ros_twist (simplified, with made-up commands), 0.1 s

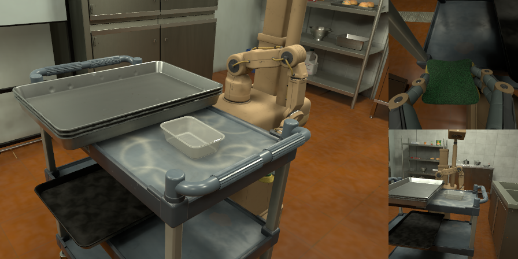R 217 287 690, 75 10 -65, 13 -99 0, 62, tips 0 -42 122, 10 32 123, -10 37 124. Camera 1107 862 1343, -61 -65 -45, -74 67 5

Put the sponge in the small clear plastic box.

twist: {linear: {x: 0.000, y: 0.000, z: 0.157}, angular: {x: 0.00, y: 0.00, z: 0.00}}
gripper: {position: 0.047}
thumb: {thumb_x: 0.000, thumb_y: 0.000, thumb_z: 0.000}
index: {index_x: 0.000, index_y: 0.000, index_z: 0.000}
middle: {middle_x: 0.000, middle_y: 0.000, middle_z: 0.000}
